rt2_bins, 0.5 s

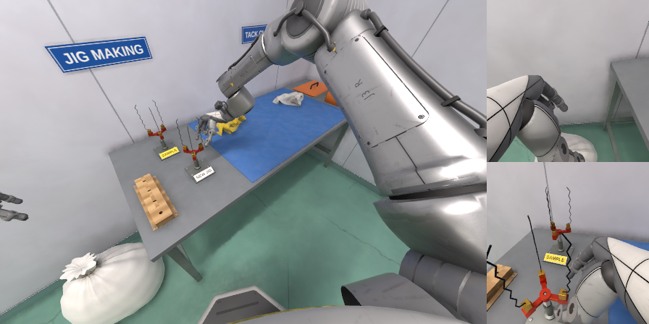R 697 48 139, -32 49 -81, 86 50 -4, 30, tips 13 19 134, 16 83 136, 7 47 80, -11 43 71. L 465 526 163, 19 -35 -92, -69 -72 13, 49, tips 11 -6 134, 16 -96 136, 7 -47 80, -11 -43 71. Base. Camera 134 -13 553, 69 -14 -71, -20 -98 0

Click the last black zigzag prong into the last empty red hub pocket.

0 157 76 128 128 128 128 186 128 129 128 128 127 127 128 128 128 128 128 128 128 128 128 128 128 128 134 128 128 128 128 128 128 128 128 128 128 128 128 128 128 128
